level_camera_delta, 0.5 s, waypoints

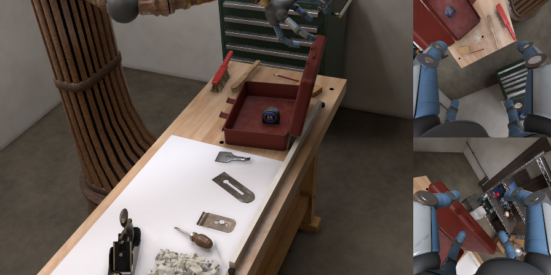R 296 783 1621, 80 60 -8, -11 1 -99, 134, tips 0 -77 179, 77 0 179, 0 77 179, -78 0 179. L 228 677 2007, 0 100 -1, -99 0 16, 195, tips 0 110 179, 110 0 179, 0 -110 179, -110 0 179. Camera 1215, -6 61 79, 100 9 0

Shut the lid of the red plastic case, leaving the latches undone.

R509501497500500499501i500500500m500500500r500500500 L499500500
